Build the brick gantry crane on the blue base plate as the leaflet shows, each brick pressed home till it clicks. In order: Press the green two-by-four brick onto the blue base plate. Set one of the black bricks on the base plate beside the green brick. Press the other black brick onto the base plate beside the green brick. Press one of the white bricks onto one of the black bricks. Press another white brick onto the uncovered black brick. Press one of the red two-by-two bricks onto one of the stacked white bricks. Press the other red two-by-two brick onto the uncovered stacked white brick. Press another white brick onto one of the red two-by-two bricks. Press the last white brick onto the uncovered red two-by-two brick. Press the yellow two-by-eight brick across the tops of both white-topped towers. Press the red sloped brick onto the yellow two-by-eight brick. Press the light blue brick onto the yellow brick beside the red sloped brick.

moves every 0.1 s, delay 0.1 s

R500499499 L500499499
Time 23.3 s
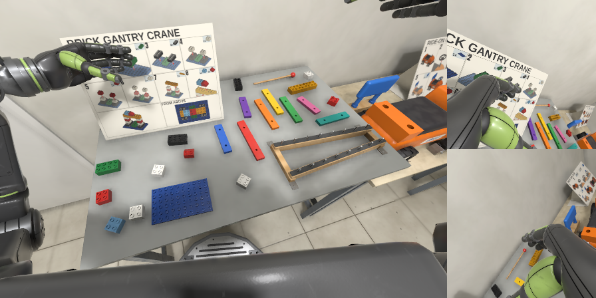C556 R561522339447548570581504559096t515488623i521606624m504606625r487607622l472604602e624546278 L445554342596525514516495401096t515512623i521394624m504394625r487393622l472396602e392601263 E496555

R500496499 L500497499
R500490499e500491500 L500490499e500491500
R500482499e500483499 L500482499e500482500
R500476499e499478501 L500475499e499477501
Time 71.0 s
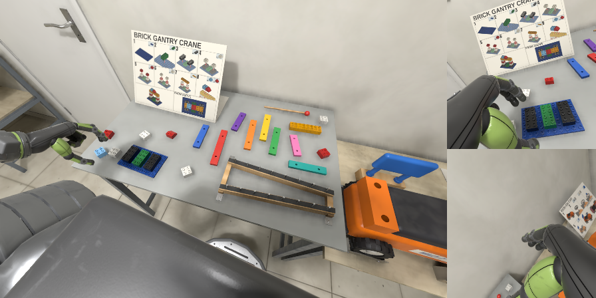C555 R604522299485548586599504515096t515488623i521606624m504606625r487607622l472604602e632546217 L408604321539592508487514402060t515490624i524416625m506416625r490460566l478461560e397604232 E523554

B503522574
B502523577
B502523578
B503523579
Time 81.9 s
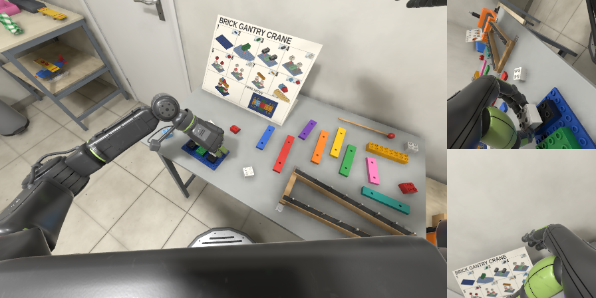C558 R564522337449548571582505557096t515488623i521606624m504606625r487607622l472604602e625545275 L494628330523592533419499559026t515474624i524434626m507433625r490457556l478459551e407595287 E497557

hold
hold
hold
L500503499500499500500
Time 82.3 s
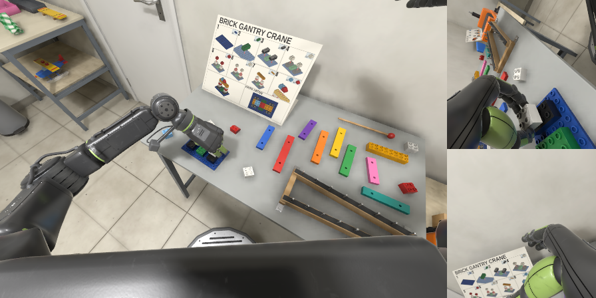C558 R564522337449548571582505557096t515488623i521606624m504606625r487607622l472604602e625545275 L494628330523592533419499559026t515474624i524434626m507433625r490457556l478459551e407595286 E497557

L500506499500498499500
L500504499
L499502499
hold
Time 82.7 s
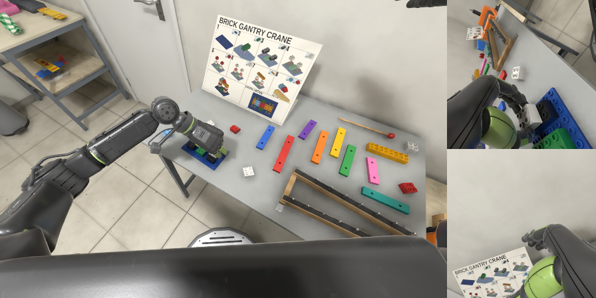C558 R564522337449548571582505557096t515488623i521606624m504606625r487607622l472604602e625545275 L494630330524591533418500558026t514474624i524434626m507433625r490457556l478459551e406596285 E497557

L499500498
L500500498
hold
L500500499t504475492i498513496m499511496
L500502500t505472491i498514495m499512495
L500508501t505469489i498516494m499514494
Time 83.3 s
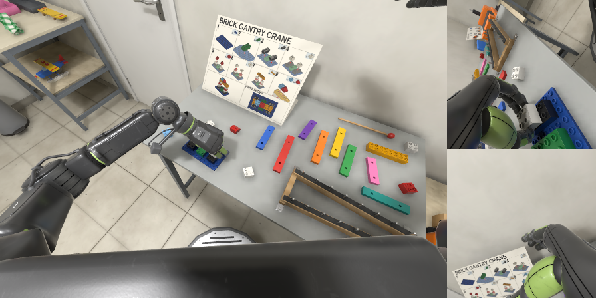C558 R564522338449548571582504557096t515488623i521606624m504606625r487607622l472604602e625545275 L494630330524591533418500558026t514474624i524434626m506433625r490457556l478459551e407596285 E497557

L501513501i498515495
L500513500t505470489
L499510500t504470489
L499502500
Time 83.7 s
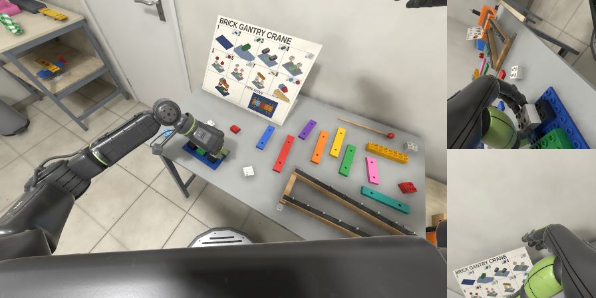C557 R564521338449548571582504557096t515488623i521606624m504606625r487607622l472604602e625545276 L495632331524591534418500558026t514475624i524435625m506434624r490457556l478459551e407597286 E497557

L498496499
L498495499
Lt503473491i498514496m500512495
Lt502478494i499511497m500509497
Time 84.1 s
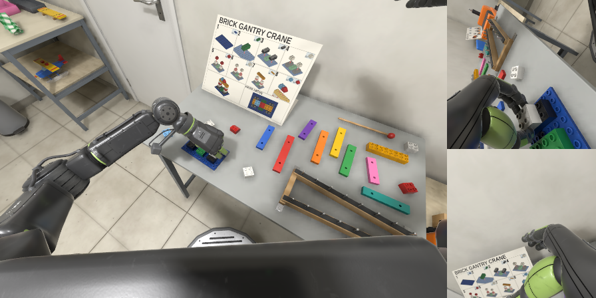C558 R564522338449549571582505557096t515488623i521606624m504606625r487607622l472604602e625545275 L494630330523591533418500558026t514475624i524434625m506434625r490457556l478459551e407596285 E497557

hold
L500498499
hold
hold
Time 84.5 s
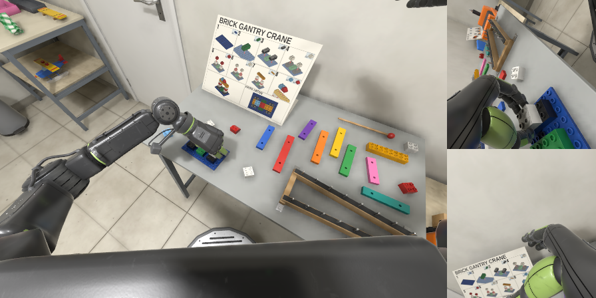C558 R564522337449548571582504557096t515488623i521606624m504606625r487607622l472604602e625545275 L494630330524591533418500558026t514475624i524434625m506433625r490457556l478459551e407596285 E497557

hold
L499500498t501485496i499507498m500506498
L498502498t500497500i500502500m500502500
Lt500502500i500498500m500499500
Lt500503500i500496500m500497500
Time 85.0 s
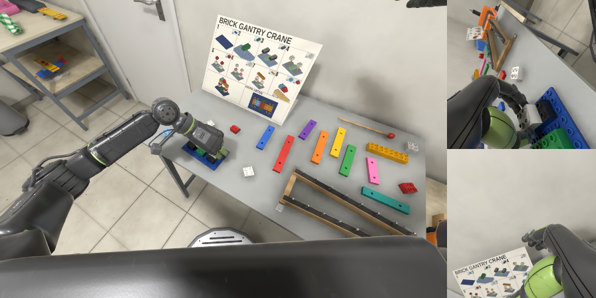C558 R564522337449548571582505557096t515488623i521606624m504606625r487607622l472604602e625545275 L494631329524591533418500558028t514476625i524433626m507433625r490457556l478459551e406596285 E497557

Lt500506500i500493500m500493500r500500501l500500501
Lt501506500i500493500m500492500r500500503l500500503
Lt501503500m500496500r500501503l500501503
Lr500502506l501502505
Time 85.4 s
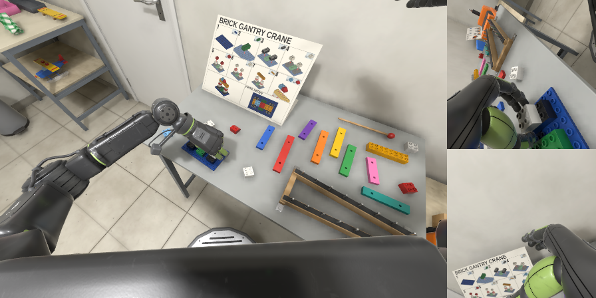C558 R564522338449548571582505557096t515488623i521606624m504606625r487607622l472604602e625545275 L494631330524591533418500558042t514482625i524426626m507425625r490457558l478459553e406596285 E497557

L499498499t500499500r500501504l500501503
L499492499r499500504l500500503
L499485500500498500500t500501500m500499500r500500502l500500502
L499483504498489502500t500501500i499499500r500500502
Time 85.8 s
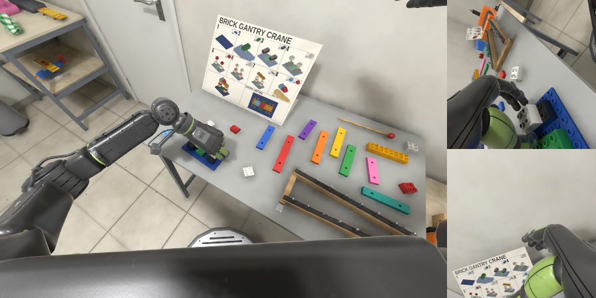C558 R564522337449548571582505557096t515488623i521606624m504606625r487607622l472604602e625545275 L494629330523591533418500557042t515482625i524425626m507425625r490459563l478460557e406595286 E497557

L499485508494479503500r500500502
L499489511492472503500r500501502l501500501
L499494513491469503500
L498497514491467502500
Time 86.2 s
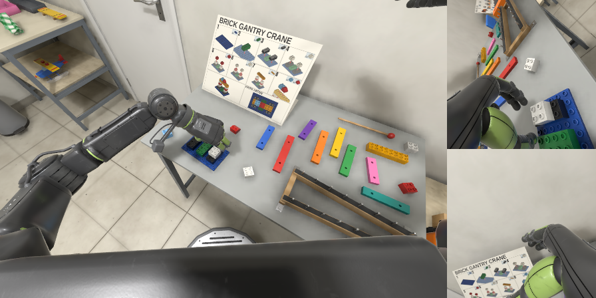C558 R564522338449548571582505557096t515488623i521606624m504606625r487607622l472604602e625545275 L493624335506596529402500521043t515482625i523424625m507424625r490460566l479460559e407593288 E497557

L498498515491467500500l500501501
L497499514491467499500
L496499514491467498500
L497499514491467497500
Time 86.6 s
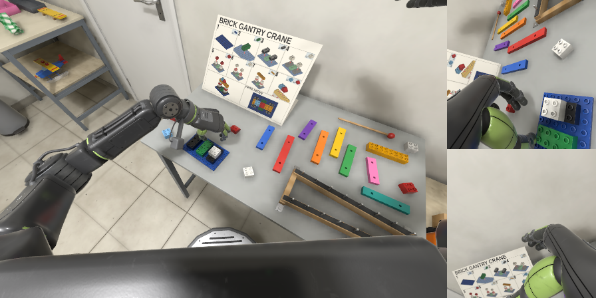C558 R564522337449548571582505557096t515488623i521606624m504606625r487607622l472604602e625545275 L492624340496598517403500477043t515482625i523424625m507424625r490460566l479461560e409595288 E497557

L496500515491467496500
L496500515492468495500
L495500514493468494500
L495500514494467493500
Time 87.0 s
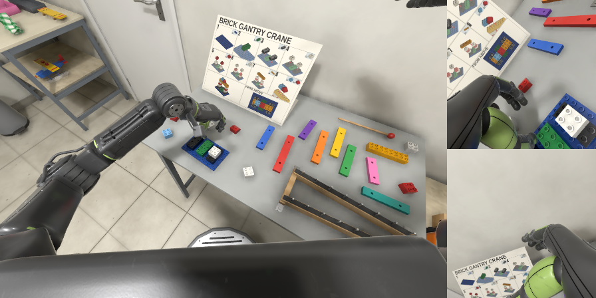C558 R564522337449548571582505557096t515488623i521606624m504606625r487607622l472604602e625545275 L490624347499600501430500429043t515482625i523424625m507424625r490460566l479461560e413598288 E497557

L495501514495467492500
L494501514496467492500
L495502513496467491500
L495502513497467491500
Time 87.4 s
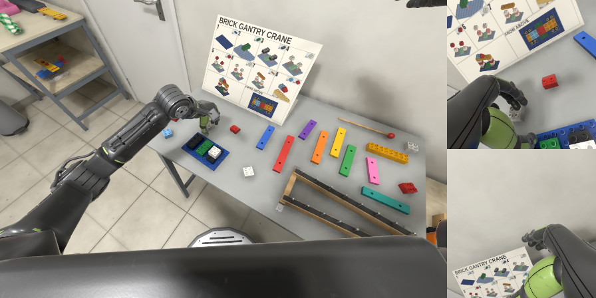C558 R564522337449548571582505557096t515488623i521606624m504606625r487607622l472604602e625545275 L489625353511599497467500406043t515482625i523424625m507424625r490460566l479461560e418603286 E497557

L494502512499467491500
L494503512501468491500
L495504512502468491500
L496505511503467491500e520511495
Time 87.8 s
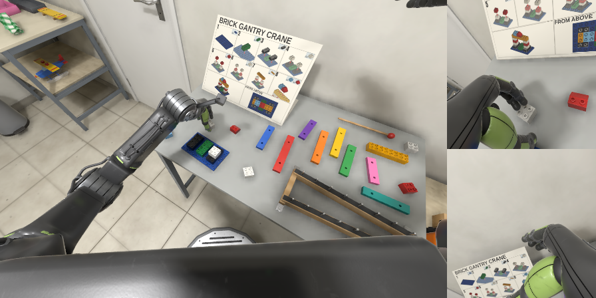C558 R564522337449548571582505557096t515488623i521606624m504606625r487607622l472604602e625545275 L487626360526596507522501403043t515482625i523424625m507424625r490460566l479461560e426609284 E497557

L496507511503468491500
L496511509503475493500
L497514505503482496500
L499509502502490498500
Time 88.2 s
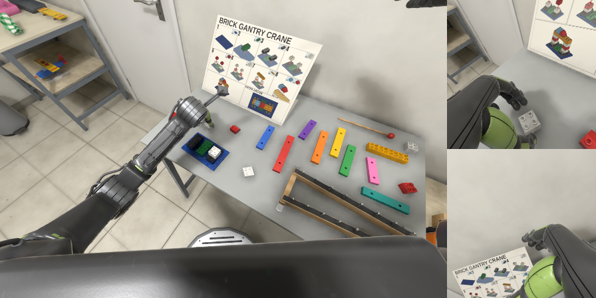C558 R564522337449548571582505557096t515488623i521606624m504606625r487607622l472604602e625545275 L486630364531593521556500417043t515482625i523424625m507424625r490460566l479461560e433613281 E497557

hold
hold
hold
L500503500501500500500
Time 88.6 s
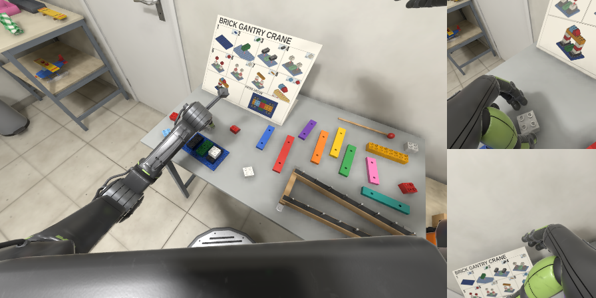C558 R564522337449548571582505557096t515488623i521606624m504606625r487607622l472604602e625545275 L486632364530592524560501420043t515482625i523424625m507424625r490460566l479461560e434613281 E497557

L500507500501500499500t500494500i500505500m500505500
L500511499
L499512499i500505500m500505500
L499509499t500495500i500505500m500505500
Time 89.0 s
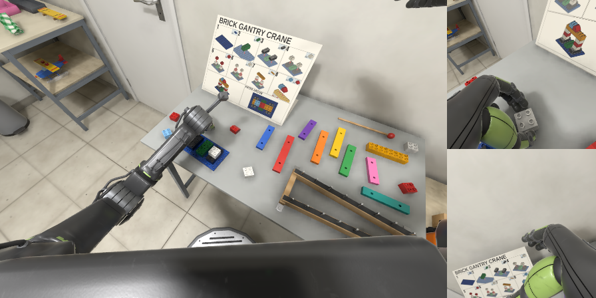C558 R564522337449548571582505557096t515488623i521606624m504606625r487607622l472604602e625545275 L486637365531592525560501420032t515477625i523429626m507430625r490460566l479461560e434615279 E497557

L499504499t500495500i500505500m500505500
L500502499t500495500i500505500m499505500
Lt500495498i500503499m499502499
Lt502483495i499508497m499507497r500500498l500499498
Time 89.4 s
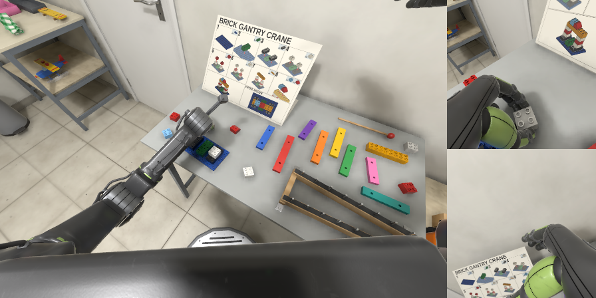C557 R564522338449548571582504557096t515488623i521606624m504606625r487607622l472604602e625545275 L486637365531592525560502420029t515475625i524432626m507431625r490460566l479461560e434615279 E497557

Lt503473491i499513496m499512495r500500497l501500497
L500502498t503470490i498515496m499514495r500500497l501500497
Lt503471490r500500497l501499497
L500501498t503472490r500500497l501500497
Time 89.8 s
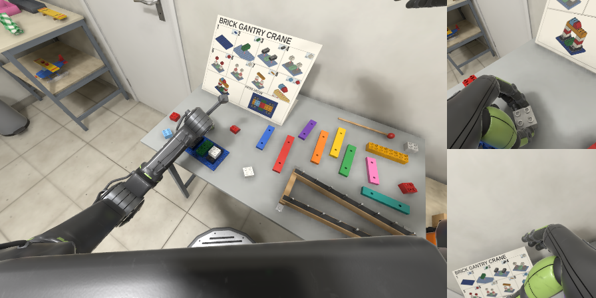C558 R564522338449548571582505557096t515488623i521606624m504606625r487607622l472604602e625545275 L486638365531592525560502420026t515473624i523432625m506432624r490460562l479460556e434615279 E497557

L499498498i498515495r500500497l500500498
L499493497r500500497l500500498
L497482494500499500500t503475492i499514496m500512496l500500498
L494473489500496500500t502480494i499511497m500509497r500499497l500499498e496496504
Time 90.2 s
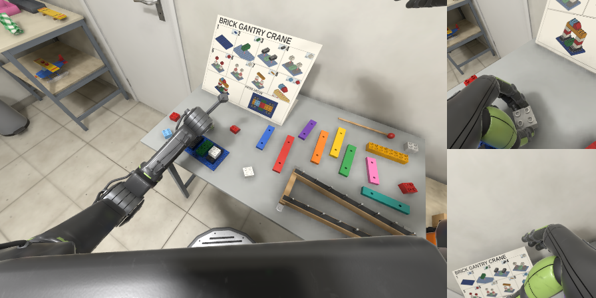C558 R564522338449548571582505557096t515488623i521606624m504606625r487607622l472604602e625545275 L486634364531592525561501421026t515473624i523432625m506432625r491460559l479460553e434615279 E497557

L486472476500491500500
L479477463500487500500t502479493m499510497l500499499
L476487457500485501500t503476492i499513496m499512496r499499499l500499499
L478496459500485501500t503473490i499514495m500513495
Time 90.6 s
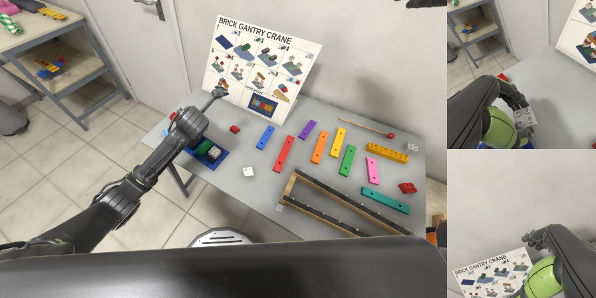C558 R564522337449548571582504557096t515488623i521606624m504606625r487607622l472604602e625545275 L477625348525592531575502434026t515473624i524433625m506432625r490459557l478459551e431617275 E497557

L484506471499489500500t503472490i498515496r499499499l500499499
L491512485499495500500r500498499e494505489
L496510494t503475492i498513497m499512496
L499503498500499500500t502480494i499511497m499509497
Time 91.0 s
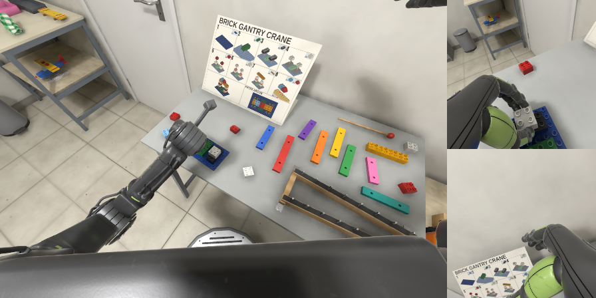C558 R564522338449548571582505557096t515488623i521606624m504606625r487607622l472604602e625545275 L474628343522592533580502440026t515473624i523432625m507432625r490457556l478458551e429620269 E497557

hold
L499499499
hold
L499502499
L500505499500499500500
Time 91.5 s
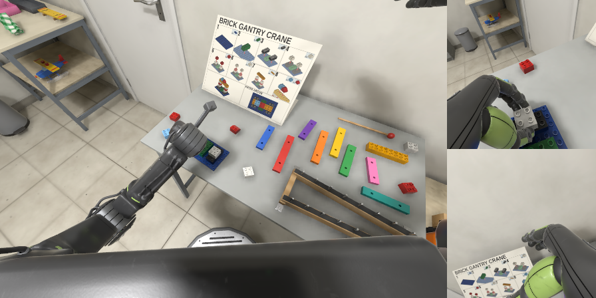C558 R564522338449548571582505557096t515488623i521606624m504606625r487607622l472604602e625545275 L474628343522592533581502441026t515473624i523432625m506432625r490457556l478458551e429620269 E497557

L500504500
L500501500
L499500500
L498500499
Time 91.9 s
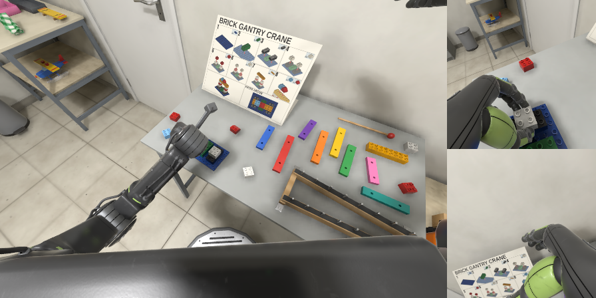C557 R564522338449548571582505557096t515488623i521606624m504606625r487607622l472604602e625545275 L474630343522592533581502441026t515473624i523433625m506432625r490457556l478458551e430620269 E497557

hold
L499501498
L500501498
L501502498t502477492i498512496m499511496
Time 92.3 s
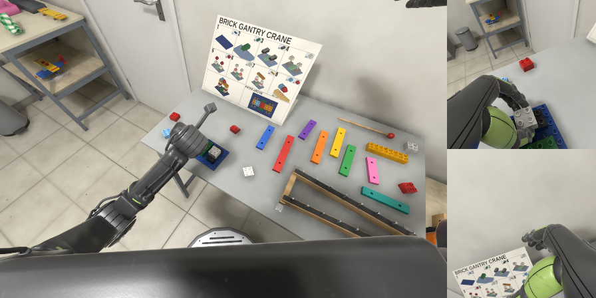C557 R564522338449548571582505557096t515488623i521606624m504606625r487607622l472604602e625545275 L474630343522592533581502441026t515473624i524432625m507432625r490457556l478458551e429620268 E497557

L501508500t503474491i498514495m499512495
L501514501t503472490i498516495m499514495
L500513500
L500509500i499514496
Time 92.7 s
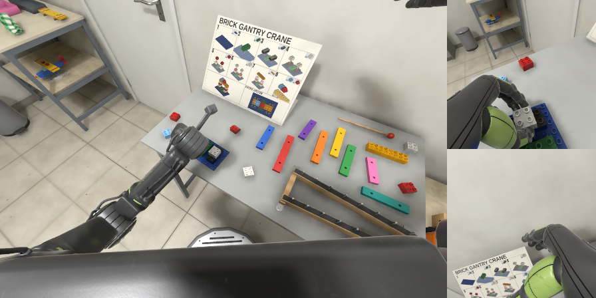C557 R564521338449548571582504557096t515488623i521606624m504606625r487607622l472604602e625545276 L474632344522591535581502441026t515473624i523433625m506432624r490457556l478458551e430621268 E497557

L500503500
L499496499
L499495499
Lt503474492i498513497m500512496
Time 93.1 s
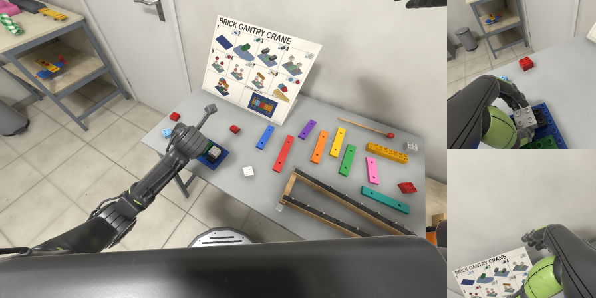C558 R564522338449548571582505557096t515488623i521606624m504606625r487607622l472604602e625545275 L474631343522592533581502441026t515473624i524433625m506432625r490457556l478458551e430621268 E497557

Lt502480494i499510498m500509497
hold
hold
Lt503479494
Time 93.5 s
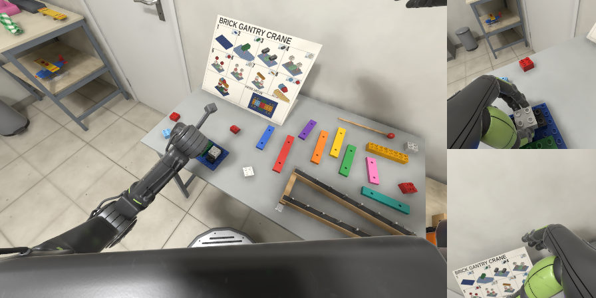C557 R564522338449548571582504557096t515488623i521606624m504606625r487607622l472604602e625545275 L474630343522592533581502441026t515474624i524433625m507432625r490457556l478458551e430621268 E497557

L499499499t501489498i499505499m500505499
L499500499t500499500i499500500m500501500
L499501499t500502500i500498500m500498500
Lt500504500i500496500m500496500
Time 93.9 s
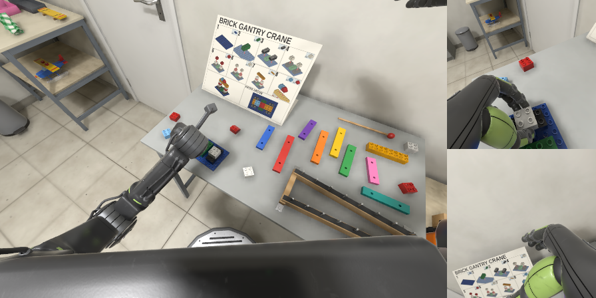C558 R564522338449548571582505557096t515488623i521606624m504606625r487607622l472604602e625545275 L474631343522592533581502441030t514476625i524431626m507431625r490457556l478458551e430621268 E497557

Lt500507500i500493500m500492500r500501502l500501501
Lm500494500r500503503l501503503
Lt501503500i500497500m500498500r500501505l500501504
Lr500501503l500501503
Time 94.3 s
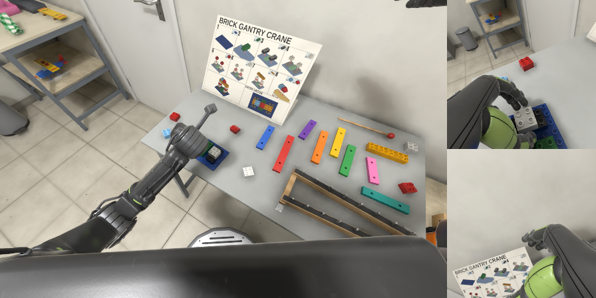C558 R564522338449548571582505557096t515488623i521606624m504606625r487607622l472604602e625545275 L474631343522592533581502441042t514482625i524425626m507424625r490459559l478460553e430621268 E497557

L499495499r500500502l500501506
L499488499r500499504
L495483504i500499500m500499500r500500504e499494511
L489482514500498500500r500500502e497491515
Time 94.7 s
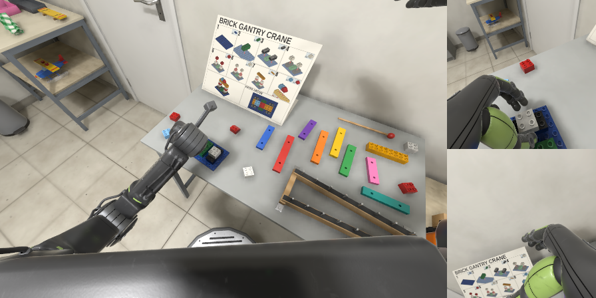C557 R564522338449548571582505557096t515488623i521606624m504606625r487607622l472604602e625545275 L473627344522592533581502441042t515482625i524425626m507425625r490459564l478461559e430620270 E497557

L480486525500497500500r500500502e495489516
L474494534500496499500r500501501e494489515
L469499539500495499500e493489514
L468502540500495500500r500501501e494488514
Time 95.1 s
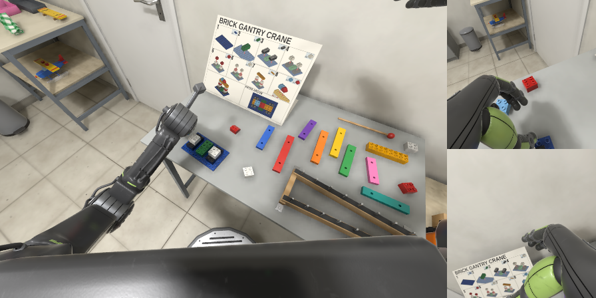C558 R564522338449548571582505557096t515488623i521606624m504606625r487607622l472604602e625545275 L463624358521592534584501446043t515482625i524424626m507424625r490460565l478461559e428615277 E497557

L469505539501495500500e495488514
L471509537501495500500
L476513530501496500500
L485516519
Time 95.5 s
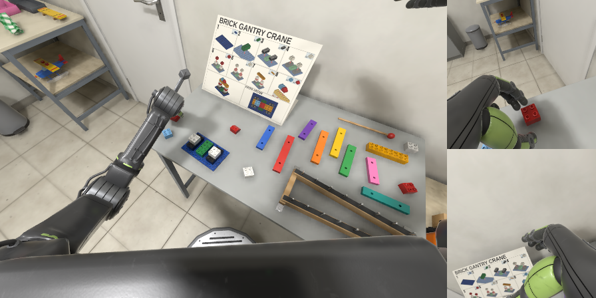C558 R564522337449548571582505557096t515488623i521606624m504606625r487607622l472604602e625545275 L451628374518592535588501452043t515482625i524424626m507424625r490460566l478461559e426610282 E497557

L493513509
L497506502
hold
L499499498500499500500
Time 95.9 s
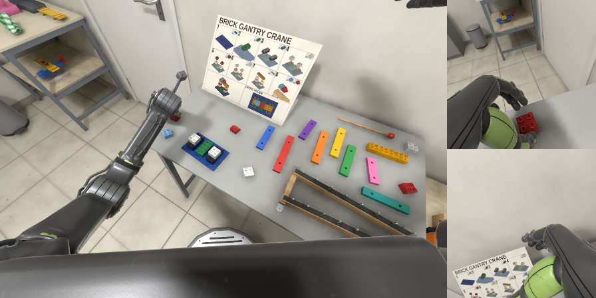C558 R564522337449548571582505557096t515488623i521606624m504606625r487607622l472604602e625545275 L449632376518592535588501452043t515482625i524424626m507424625r490460566l478461559e426610282 E497557

hold
hold
L499504499
L500509499t500494500i500506500m500505500
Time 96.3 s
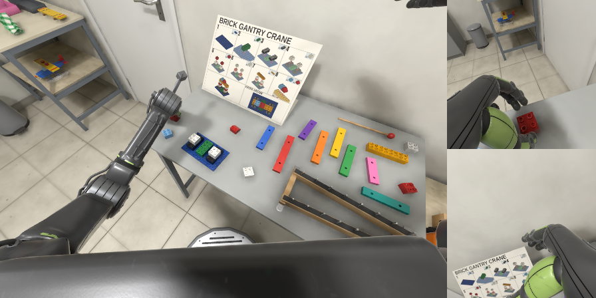C558 R564522337449548571582505557096t515488623i521606624m504606625r487607622l472604602e625545275 L449633376518592535588501453043t515482625i524424626m507424625r490460566l478461559e427611282 E497557

L500512499
L499513499t500495500i500506500m500505500
L499510499t500495500i500506500m500505500
L500504499t500495500i500506500m500505500
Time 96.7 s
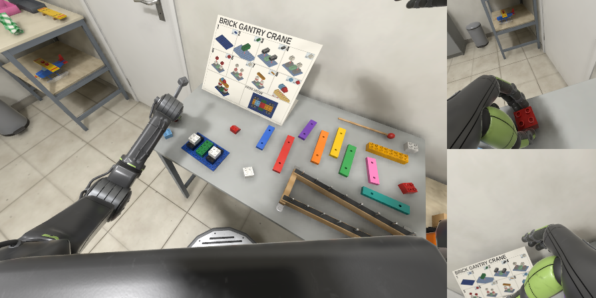C558 R564522337449548571582505557096t515488623i521606624m504606625r487607622l472604602e625545275 L449637376518592536588501453030t515476625i524431626m507430625r490460566l478461559e427612281 E497557

Lt500500499i500501499m500505500
L500503499t500494498i499505498m499503499
Lt501482495i499510497m499507497r500499498l501499498
Lt503471491i498514497m499511496r500500497l501499497
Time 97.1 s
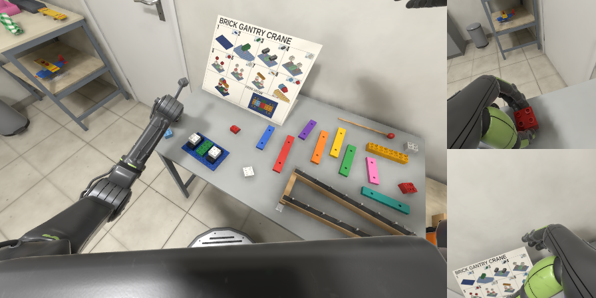C558 R564522338449548571582505557096t515488623i521606624m504606625r487607622l472604602e625545275 L449638377517592536588502453027t515475624i524433625m507432625r490460566l478461559e427612281 E497557

Lt503469490i498515496m499513496r500500497
Li498516495r500500497l501500498
L500502498r500500497l501500498
L500499498m499514495r500500497l500500498
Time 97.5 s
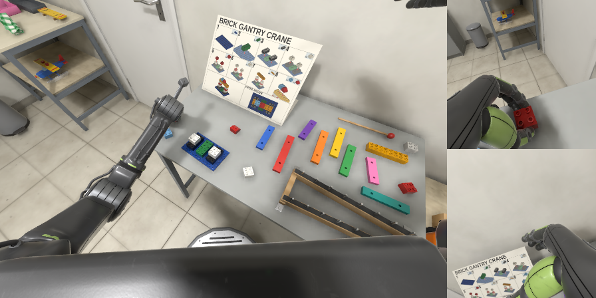C557 R564522338449548571582505557096t515488623i521606624m504606625r487607622l472604602e625545275 L449637377518592536588501453026t515473624i524433626m507432625r490460561l479460555e427612281 E497557

L500494498t504471489r500500497l500500498
L501483496
L504474492t503478493i498512497m499510497r500499497l500499498e496495504
L511472482500502500500t503480494m499509497l500499498
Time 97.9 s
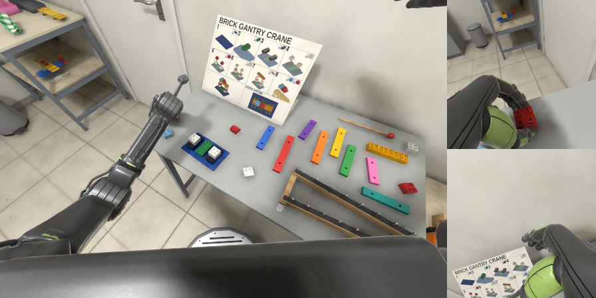C558 R564522337449548571582505557096t515488623i521606624m504606625r487607622l472604602e625545275 L451630374518592536588501453026t515473624i524433626m506432625r491459558l479460553e427611281 E497557

L519475472500504500500t503478493m499510496
L524479465500504500500i498513496r499499499l500499499
L526484463500504500500t503475492i498515496m500511496
L527488462500505500500t503472490i498516495m500513495r499499499l500499499
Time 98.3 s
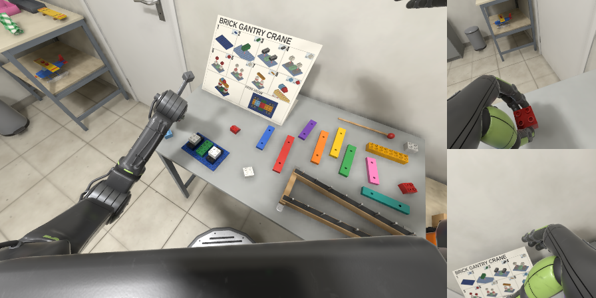C558 R564522337449548571582505557096t515488623i521606624m504606625r487607622l472604602e625545275 L462622359520592535585501447026t515473624i524433626m506432625r490458557l478459551e428614278 E497557

L527491462500504500500t503471489i498517494r500499499e506508492
L526496463499504500500
L523500467499504500500i498516495
L516506477500503500500
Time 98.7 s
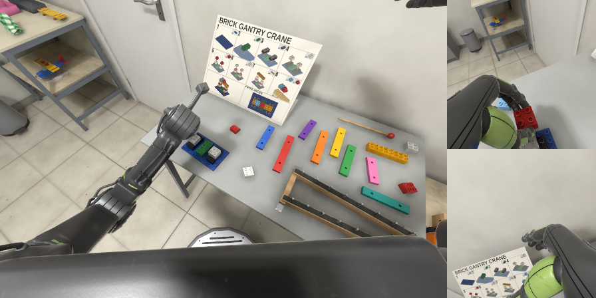C558 R564522338449548571582505557096t515488623i521606624m504606625r487607622l472604602e625545275 L472620344522592534582502443026t515473624i524433625m506432625r490458556l478458551e430617274 E497557

L508510488t503474491i498515496m499512496r500499500
L502508495t502477492i499513496m499510496
L500502498t502480494i499512497m500509497
L499500499
